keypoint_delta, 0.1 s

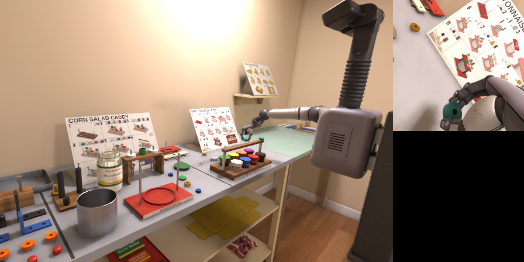R 341 360 1379, 0 100 0, -80 0 60, 21, tips 13 22 104, 20 55 106, 5 57 105, -8 36 47. Base. Camera 1317, 1 23 97, 100 -6 0

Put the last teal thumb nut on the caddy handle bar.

R500487490490501516508501488t502521493i499489496m499490496r500500500 B500500500
